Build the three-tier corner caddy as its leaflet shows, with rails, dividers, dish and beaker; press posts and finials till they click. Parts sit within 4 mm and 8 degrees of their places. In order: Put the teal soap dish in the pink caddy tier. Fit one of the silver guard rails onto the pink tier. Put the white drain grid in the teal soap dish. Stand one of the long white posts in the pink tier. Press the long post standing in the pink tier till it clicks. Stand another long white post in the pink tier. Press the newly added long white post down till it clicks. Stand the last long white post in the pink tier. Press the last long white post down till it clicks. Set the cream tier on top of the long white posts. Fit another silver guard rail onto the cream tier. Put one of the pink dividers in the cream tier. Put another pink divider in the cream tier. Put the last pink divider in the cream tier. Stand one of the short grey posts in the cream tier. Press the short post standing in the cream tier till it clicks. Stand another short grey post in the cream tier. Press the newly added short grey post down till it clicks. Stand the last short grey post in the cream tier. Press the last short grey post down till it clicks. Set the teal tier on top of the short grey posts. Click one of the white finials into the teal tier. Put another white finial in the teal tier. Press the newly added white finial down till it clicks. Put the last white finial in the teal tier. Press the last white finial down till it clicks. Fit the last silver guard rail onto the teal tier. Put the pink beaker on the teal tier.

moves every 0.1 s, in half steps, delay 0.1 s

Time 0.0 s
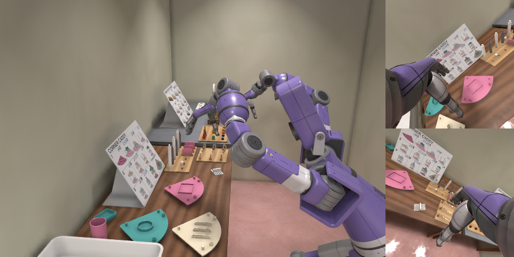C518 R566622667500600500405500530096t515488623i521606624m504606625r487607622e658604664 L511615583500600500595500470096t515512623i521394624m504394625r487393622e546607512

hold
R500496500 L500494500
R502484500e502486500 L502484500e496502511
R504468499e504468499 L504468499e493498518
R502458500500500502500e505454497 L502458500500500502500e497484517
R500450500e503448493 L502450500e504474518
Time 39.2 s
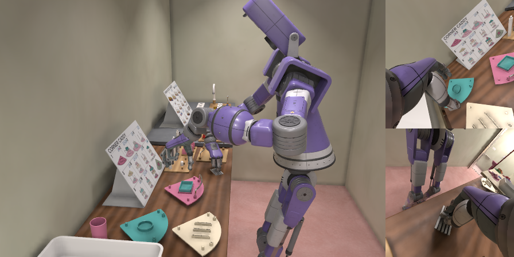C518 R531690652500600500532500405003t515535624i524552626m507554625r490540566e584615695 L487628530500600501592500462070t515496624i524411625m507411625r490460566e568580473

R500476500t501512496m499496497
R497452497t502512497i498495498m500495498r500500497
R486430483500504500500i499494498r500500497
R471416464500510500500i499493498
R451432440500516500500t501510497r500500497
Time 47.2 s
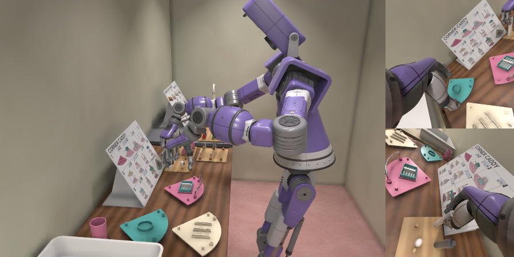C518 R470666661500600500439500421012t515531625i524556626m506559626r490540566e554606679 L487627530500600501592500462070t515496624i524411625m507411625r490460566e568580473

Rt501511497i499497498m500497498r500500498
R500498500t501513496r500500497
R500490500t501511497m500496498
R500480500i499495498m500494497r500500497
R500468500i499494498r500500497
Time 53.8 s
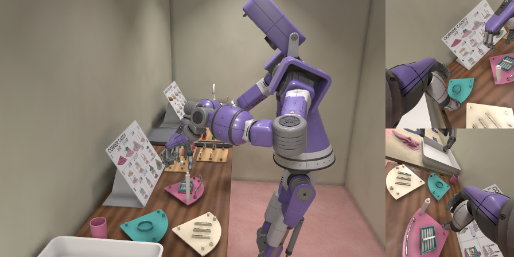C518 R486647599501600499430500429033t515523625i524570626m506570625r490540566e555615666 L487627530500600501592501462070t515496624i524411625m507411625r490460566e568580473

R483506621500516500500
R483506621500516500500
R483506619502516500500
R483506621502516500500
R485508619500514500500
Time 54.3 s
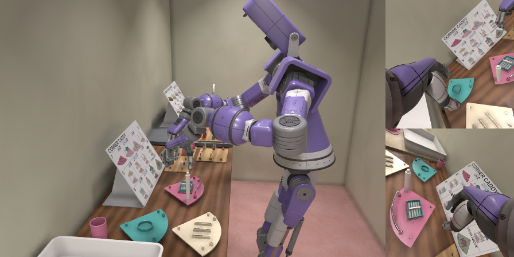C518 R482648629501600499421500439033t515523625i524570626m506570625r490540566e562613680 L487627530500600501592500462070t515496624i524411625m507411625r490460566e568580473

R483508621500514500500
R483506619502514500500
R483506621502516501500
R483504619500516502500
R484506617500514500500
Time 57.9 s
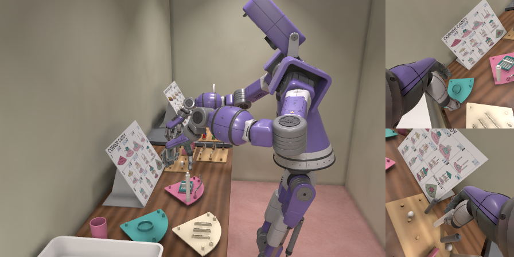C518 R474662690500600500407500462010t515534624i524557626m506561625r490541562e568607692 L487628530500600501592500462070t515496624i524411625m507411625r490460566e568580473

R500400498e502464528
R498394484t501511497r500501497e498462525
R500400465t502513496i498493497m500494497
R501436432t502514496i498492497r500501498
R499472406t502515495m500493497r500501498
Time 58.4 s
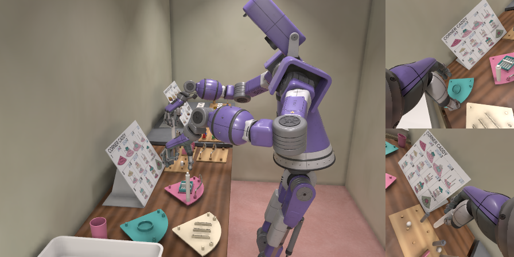C518 R474635685499600500407500462010t514534624i524556626m506561625r490541558e568599698 L487628530500600500592500462070t515496624i524411625m507411625r490460566e568580473

R496502388
R498518385r499501499
R498526385
R499528381
R499528381
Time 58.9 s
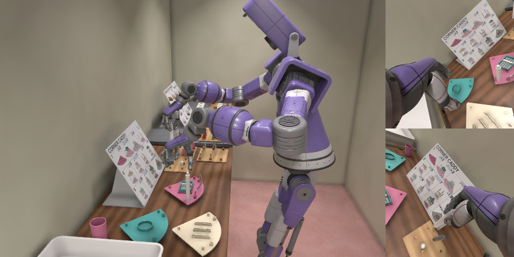C518 R473637654500600500407500462009t514534624i524556626m507561625r489543556e562606688 L487627530500600500592500462070t515496624i524411625m507411625r490460566e568580473

R498526385500498500500
R498526385
R499526383
R498526387
R499526391
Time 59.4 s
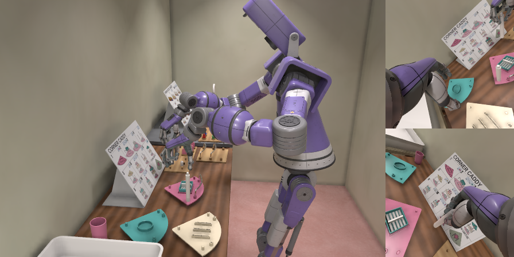C518 R473644625500600500408500462009t514534624i524556626m507561625r489543556e556611674 L487627530500600500592500462070t515496624i524411625m507411625r490460566e568580473

R499528408
R499530434
R499536461
R500538484
R501522498t503515495m499493497
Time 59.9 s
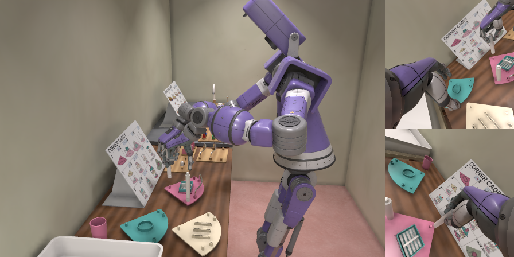C518 R472653603500600500408500461009t514534624i524556626m507561625r489543556e552616659 L487628530500600500592500462070t515496624i524411625m507411625r490460566e568580473

hold
hold
R500500500
hold
hold
R500512500496500501500
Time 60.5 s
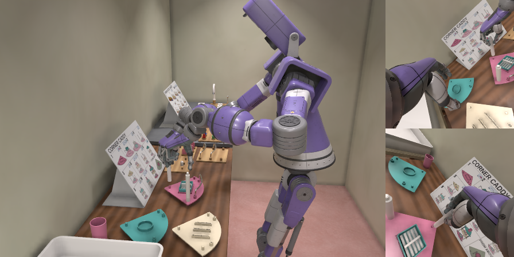C518 R473655603500600500408500461009t515535624i524557626m506561625r489543556e553616659 L487628530500600501592500462070t515496624i524411625m507411625r490460566e568580473

R502524500494500501500
R502528501496502501500e508506506
R500524500e505504503
R500520500
R502518500
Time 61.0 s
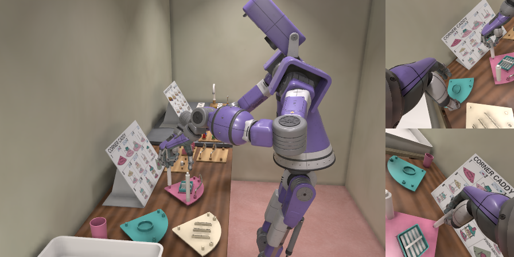C518 R473661603499600497407498462009t515535624i524557626m506561625r489543556e555618659 L487628530500600500592500462070t515496624i524411625m507411625r490460566e568580473

R500510500
hold
hold
R500504500t502511497i498494498m500495498
R500506500t501504499i499498499m500498499
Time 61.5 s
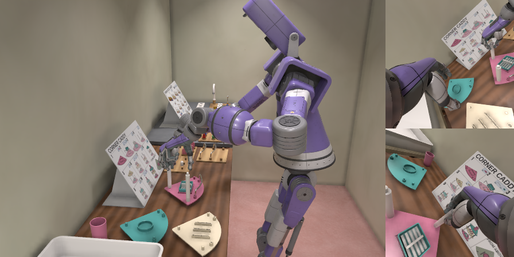C518 R473663603499600497407498462009t515535624i524557626m506561625r489543556e555618659 L487627530500600500592500462070t515496624i524411625m507411625r490460566e568580473

R500506500t500499500i500501500m500501500
R500500500t500499500i500501500
R500480500t500498500i500502500m500502500
R500458500t500498500i500502500m500503500
R498444500t500495500i500507500m500506500r500499501
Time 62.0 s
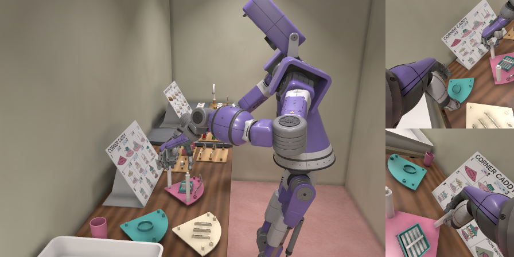C518 R473659602499600497407498462015t514532624i524559626m506563625r489543556e554618660 L487628530500600501592500462070t515496624i524411625m507411625r490460566e568580473

R496446499t500493500i500511500m500508500r500499505
R482464494i500509500m500505500
R471486488m500502500r501499505
R473506490r501499505
R482516494r501499505
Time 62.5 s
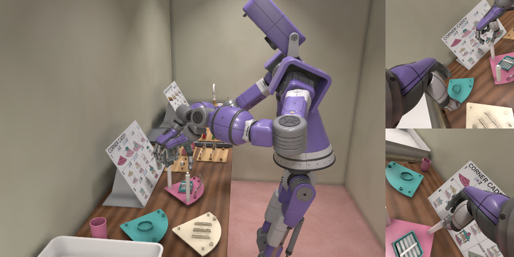C518 R468652601499600497407498462030t514525624i524570626m506570625r490541562e550614657 L487628530500600500592500462070t515496624i524411625m507411625r490460566e568580473

R491522498
R498530500t501499500
R502530501t501497500
Rt501496501
Rt501495502
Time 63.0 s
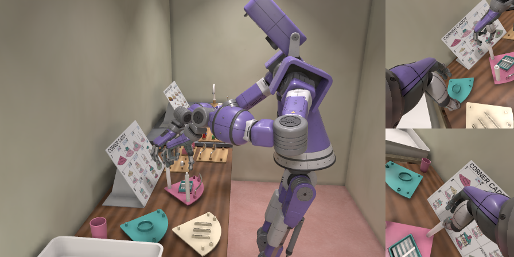C518 R466653600499600497408498462027t515528623i524570626m506570625r490540566e549613655 L488628530500600500592500462070t515496624i524411625m507411625r490460566e568580473

R503526503500500500500t501494502
Rt501493502
R503522503t501492503
R503504503t501491503
R501484506
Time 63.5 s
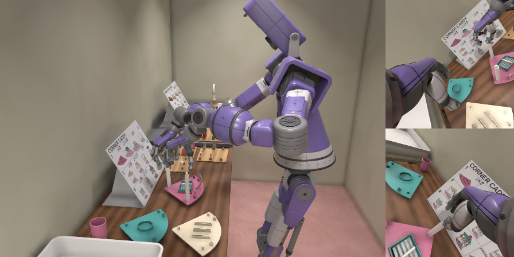C518 R467653600500600497408499462032t514523625i524570626m506570625r490540566e549613655 L488628530500600500592500462070t515496624i524411625m507411625r490460566e568580473

R501468512t502495501
R502458524499502502500t501500500i499501499m500501500
R505476548500506500500t500503499
R507496572500510500500t499504499
R510506596500512500500
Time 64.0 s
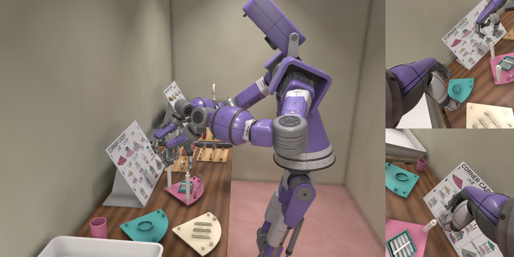C518 R468647610499600497406498466034t516522625i523570625m506571625r490540566e551613663 L487627530500600501592501462070t515496624i524411625m507411625r490460566e568580473

R510506613502514500500e535498570
R511506617501516498500e534492568
R511506619500516498500
R511508619500514498500
R511506617502514500500
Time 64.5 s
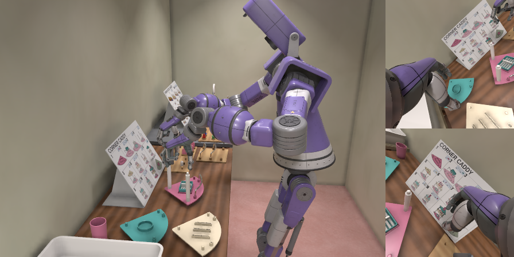C518 R470648639499600498402499478033t515523625i523571625m506571625r490540566e559612678 L487627530500600501592500462070t515496624i524411625m507411625r490460566e568580473

R511506619502516500500
R512508620502516500500
R510508621501516498500
R511508619500516498500
R511506617500514500500
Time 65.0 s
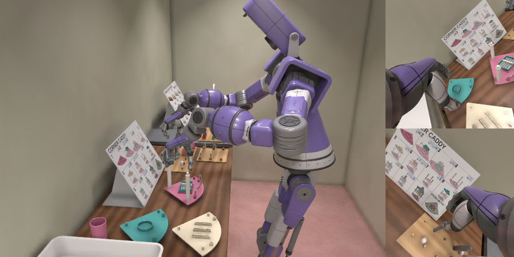C518 R473650676500600499400500494033t515523625i523571625m506571625r490540566e571608693 L487627530500600501592500462070t515496624i524411625m507411625r490460566e568580473

R511506619502514500500
R511506617502516500500
R511506619502516500500
R510506613502514500500
R509506601502512500500
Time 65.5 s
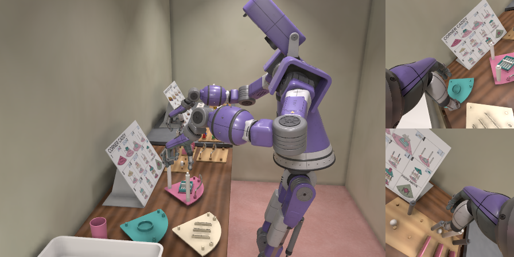C518 R476651705500600499400500507033t515523625i523571625m506571625r490540566e575604699 L487627530500600501592500462070t515496624i524411625m507411625r490460566e568580473

R508504576502510500500
R503502547500508500500
R501502522
hold
hold
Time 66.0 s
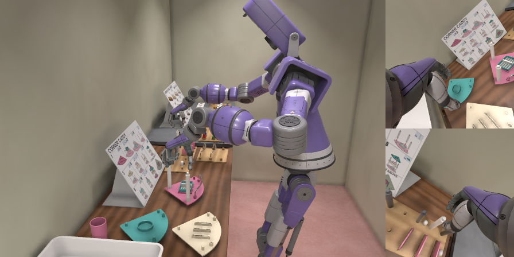C518 R477652720500600500401500514033t515523625i523571625m506571625r490540566e573601700 L487627530500600501592500462070t515496624i524411625m507411625r490460566e568580473

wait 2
R500518500
R500538500
R500552500
R500556500502500501500t500504499i500499500m500498500
R500546500t500506499i500497500m500495500
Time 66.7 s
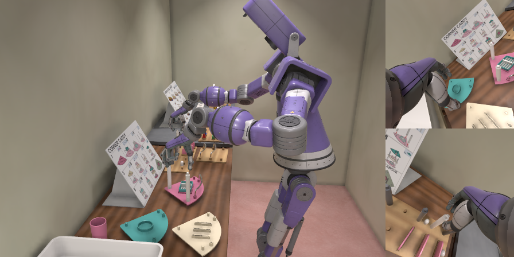C518 R477660720500600500401500514033t515523625i523571625m506571625r490540566e572604697 L487627530500600501592500462070t515496624i524411625m507411625r490460566e568580473

R500532500t500505500
R500516500i500497500m500495500
Rt500503500i500497500m500495500
Rt500504500i500497500m500495500
Rt500504500i500497500m500495500
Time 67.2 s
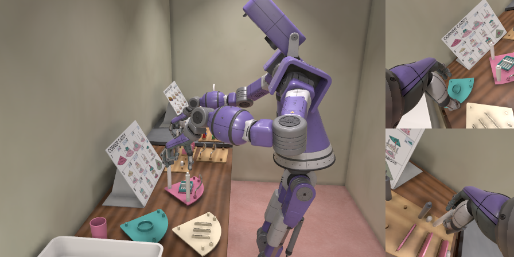C518 R477666720500600501401500514022t515528624i523567625m506564625r490540566e571605696 L487627530500600501592500462070t515496624i524411625m507411625r490460566e568580473

Rt500503500i500497500m500495500
Rt500504500i500497500m500495500
Rt500499500i500497500m500498500
Ri500496501m500501500
hold
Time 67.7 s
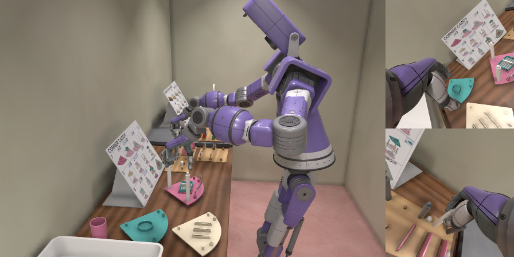C518 R477666720500600501401499514014t515532625i523562625m506559626r490540566e571605696 L487627530500600501592500462070t515496624i524411625m507411625r490460566e568580473

R500490500i500496500
R500478500t500501500i500493500
R500464500e508484517
R500448500t500505499i500498499m500498499
R500422500t501511497i499498498m500496498r500500498
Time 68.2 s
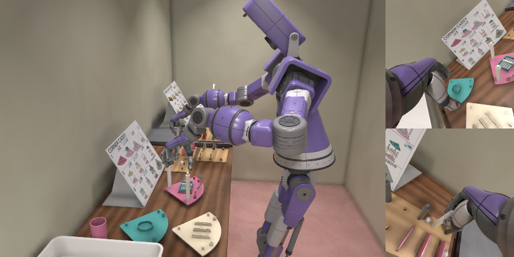C518 R477660720499600501401499514014t515529625i524557627m506560626r490540566e573602699 L487627530500600501592500462070t515496624i524411625m507411625r490460566e568580473

R501400496t502514496i499497497m500495497r500500497
R504392481i499494497m500495498
R509402461i498492497r500500497
R519440432t502512496m500494498r500500497
R525480404t502513496
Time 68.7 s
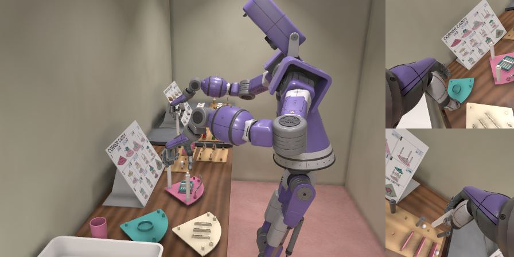C518 R479634714499600501401499514010t515533624i524558625m506558625r490541562e578596705 L487628530500600501592500462070t515496624i524411625m507411625r490460566e568580473

R527514389r500500497
R527526387
R527532387r500501497
R527532387
R529534386
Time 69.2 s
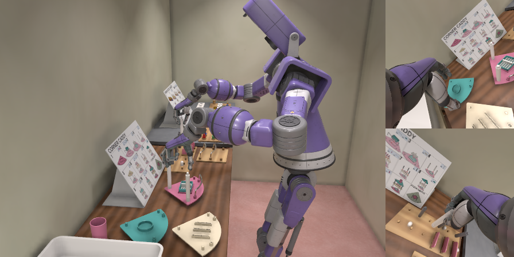C518 R486638686499600501401499514010t515533624i523558625m506558625r490541559e582602703 L487628530500600501592500462070t515496624i524411625m507411625r490460566e568580473

R530534382r499501498e491536469
R529532385
R527532389
R529534385
R529532385500498498500
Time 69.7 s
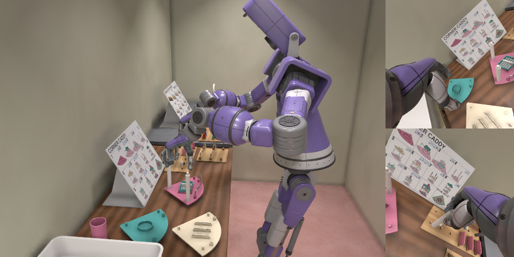C518 R494647655499600501401499514010t515533624i523558625m506558625r490542556e580613694 L487627530500600500592500462070t515496624i524411625m507411625r490460566e568580473

R526528391
R524528400t501510497m500496498r500501500
R518522426t501512496m500495498
R512514454
R507506478t501511497i499493498m499496498e495504489
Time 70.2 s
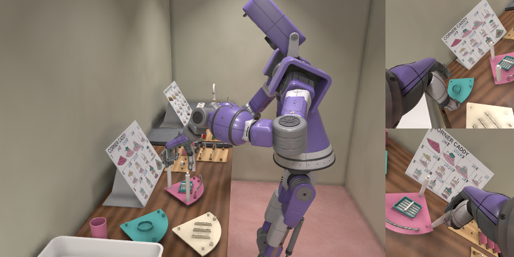C518 R501655626500600501401500513010t515533624i523558625m507558625r489543556e575625676 L487628530500600500592500462070t515496624i524411625m507411625r490460566e568580473

Rt501508498i499494498m499497499e496498501
hold
hold
Rt501509498
hold
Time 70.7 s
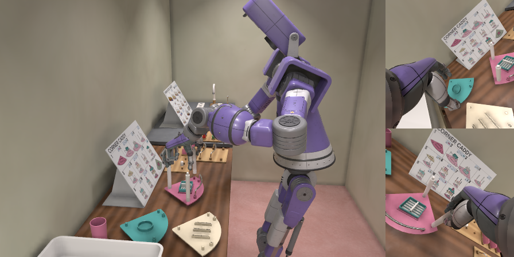C518 R501655625500600501401500513011t515532624i524558625m506558625r489543556e575624677 L487627530500600501592500462070t515496624i524411625m507411625r490460566e568580473

hold
R498510500503500503500
R498520500505500505500
R500524500505500505500
R500524500
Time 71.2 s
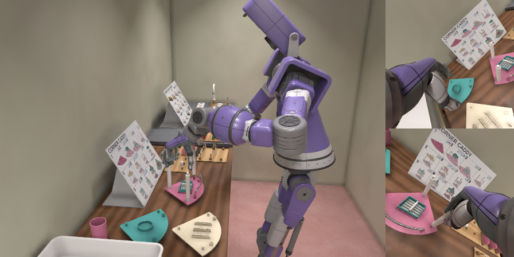C518 R501657625498600503401498513011t515532624i524558625m506558625r489543556e576625676 L487628530500600500592500462070t515496624i524411625m507411625r490460566e568580473

R500522500500502500500
R500518500
hold
hold
R500500500
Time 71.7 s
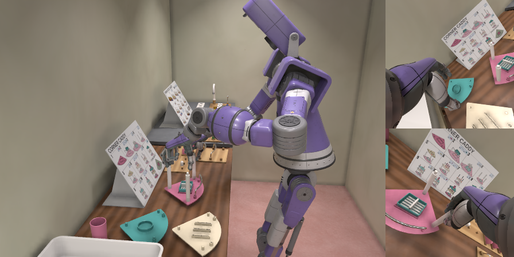C518 R501662625497600503401497514011t515532624i524558625m506558625r489543556e577626676 L487627530500600501592500462070t515496624i524411625m507411625r490460566e568580473

hold
hold
R500504500t500505499i500497499m500498499
R500506500t500501500i500499500m500499500
R500506500t500499500i500501500m500501500
R500500500t500498500i500502500m500502500
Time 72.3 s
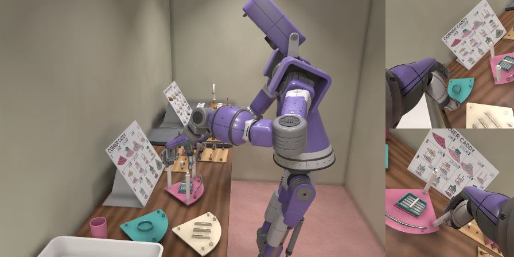C518 R501663625497600503401497514012t515531625i524559626m506558625r489543556e578627675 L487628530500600501592500462070t515496624i524411625m507411625r490460566e568580473

R500482500t500498500i500503500m500503500
R500460500t500497500i500503500m500503500
R500446500t500493500i500509500m500509500r500498504
R496446501t500495500r500497506
R482464500r500498507
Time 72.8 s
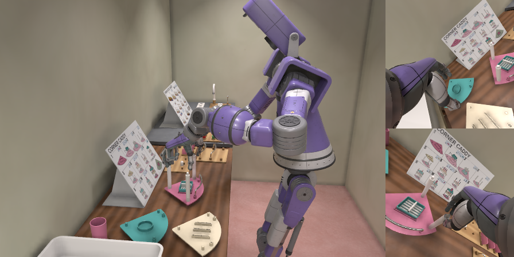C518 R501653625497600503401496514027t515525625i524567626m506566625r490541559e575625676 L487627530500600501592500462070t515496624i524411625m507411625r490460566e568580473

R469484501r500499506e472486496
R472504502m501501500
R482516502r501500503
R492524502
R500528502
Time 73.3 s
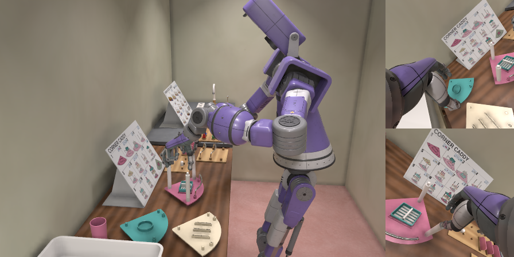C518 R495653625497600503401496514027t514527624i524569626m507569625r490540566e571623675 L487627530500600501592500462070t515496624i524411625m507411625r490460566e568580473

R504528501
R502526501t502497501
Rt502496501
Rt503495502
R503522503t504495502 L498500500500504500500t500502500i500497500m500497500
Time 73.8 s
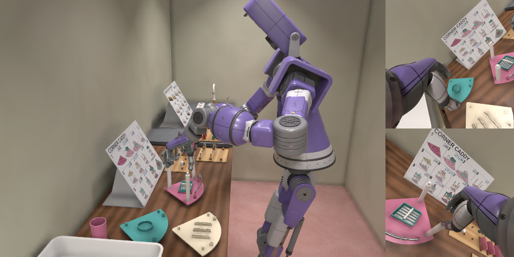C518 R495653625497600503401497514028t513526623i524569626m507569625r490541566e571623674 L488628530500600501592500462070t515496624i524411625m507411625r490460566e568580473

R503502503t504495502 L505508497498514500500t500508500i500491500m500492500
R501478506t504495502 L513520493498528500500t500513500i499489501m500486500
R502444516500496502500t503497501 L524532486500548500500t500514498i500487499m500486500
R507420531500494502500t500501500 L535544482502562500500i500492499
R516432560498490500500t498503499 L540550478502570500500t500504499i500496499
